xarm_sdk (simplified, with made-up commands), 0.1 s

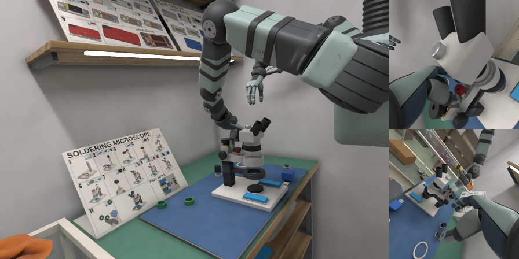R 471 -239 344, -1 0 -100, 9 100 0, 65, tips 12 1 104, 20 78 106, 6 78 105, -8 34 55. L 456 -22 191, 1 1 -100, 16 99 1, 11, tips 3 -24 104, 22 -57 105, 5 -38 58, -9 -35 52. Base. Camera 41 677 420, 65 -74 -18, -76 -65 -11
right.set_servo_cartesian([471.3, -239.5, 343.5, 179.9, -0.3, 174.7])
right.set_gripper_position(681)
right.move_thumb(12.3, 0.7, 104.1)
right.move_index(20.0, 77.8, 105.5)
right.move_middle(5.6, 77.9, 105.3)
right.move_ring(-8.4, 33.8, 55.2)
left.set_servo_cartesian([455.8, -22.4, 190.7, 179.4, 0.3, 170.5])
left.set_gripper_position(115)
left.move_thumb(2.9, -24.0, 104.5)
left.move_index(22.3, -57.2, 105.1)
left.move_middle(5.5, -37.7, 57.5)
left.move_ring(-8.5, -34.8, 51.9)
base.move(0.0, 0.0, 0.0)

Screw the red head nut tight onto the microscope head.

right.set_servo_cartesian([470.9, -239.1, 343.9, 180.0, -0.3, 174.7])
right.set_gripper_position(676)
right.move_thumb(12.3, 1.0, 104.1)
right.move_index(20.1, 77.6, 105.6)
right.move_middle(5.7, 78.5, 105.3)
right.move_ring(-8.4, 33.8, 55.3)
left.set_servo_cartesian([455.5, -22.0, 190.4, 179.4, 0.3, 170.5])
left.set_gripper_position(156)
left.move_thumb(14.6, -22.1, 103.9)
left.move_index(12.1, -58.7, 105.1)
left.move_middle(5.5, -37.7, 57.4)
left.move_ring(-8.5, -34.8, 51.6)
base.move(0.1, 0.0, 0.0)
